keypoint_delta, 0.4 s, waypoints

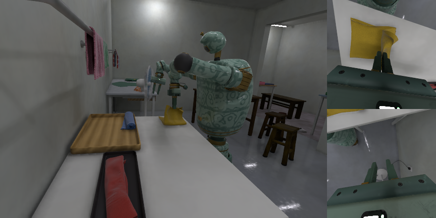R -48 233 1351, -15 98 -10, -96 -17 -22, 26. L 86 280 1096, 4 98 -17, 23 -18 -96, 5. Base. Camera 386, 1 26 97, 100 -6 0

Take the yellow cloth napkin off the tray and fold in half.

L487541549505495483503500491 B500500500
